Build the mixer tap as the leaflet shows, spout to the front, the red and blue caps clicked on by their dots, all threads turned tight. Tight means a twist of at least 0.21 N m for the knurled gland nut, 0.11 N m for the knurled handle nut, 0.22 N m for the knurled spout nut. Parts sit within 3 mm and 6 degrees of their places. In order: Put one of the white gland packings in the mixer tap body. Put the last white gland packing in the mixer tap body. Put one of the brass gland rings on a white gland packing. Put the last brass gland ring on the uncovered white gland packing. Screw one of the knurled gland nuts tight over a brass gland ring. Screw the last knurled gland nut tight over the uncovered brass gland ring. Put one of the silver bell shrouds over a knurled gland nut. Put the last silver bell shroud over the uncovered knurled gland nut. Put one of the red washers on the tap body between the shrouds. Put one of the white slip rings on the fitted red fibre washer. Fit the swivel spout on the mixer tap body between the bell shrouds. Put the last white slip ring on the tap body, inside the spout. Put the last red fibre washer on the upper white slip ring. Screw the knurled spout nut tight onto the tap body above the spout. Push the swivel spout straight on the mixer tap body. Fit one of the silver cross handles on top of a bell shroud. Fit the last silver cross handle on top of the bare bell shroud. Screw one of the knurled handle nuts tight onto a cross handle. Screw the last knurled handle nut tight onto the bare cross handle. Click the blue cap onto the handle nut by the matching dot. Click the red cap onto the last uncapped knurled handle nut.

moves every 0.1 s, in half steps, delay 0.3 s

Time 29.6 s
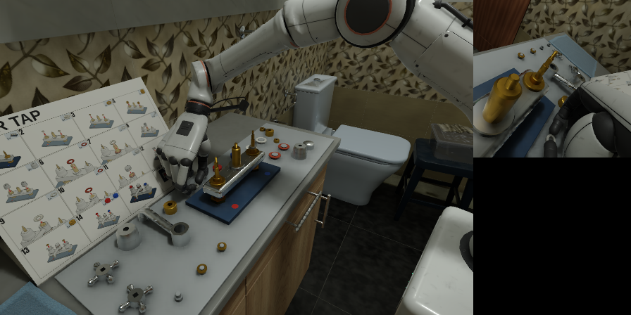C531 R469607392500600500457500409003t524547655i526580657m509562597r486557587l470557578e553501365

R522434482498538501500m500501497r499501497l500501498
R524432481500538500500
R522434477500536500500r499502499
R521434476498536501500
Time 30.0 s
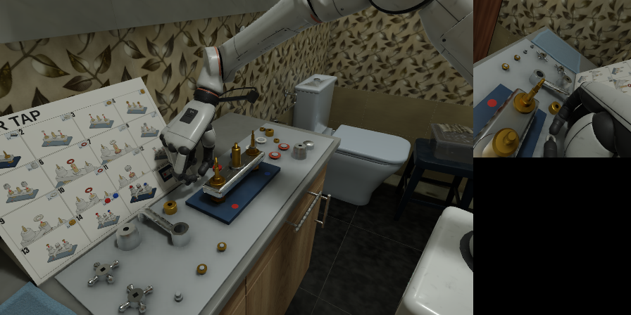C531 R473595389500600500435500424003t524547655i526580657m509562593r486558583l470558575e563486359

R523434470498536501500
R527438466500536500500
R531444464500536500500
R533460467500536500500
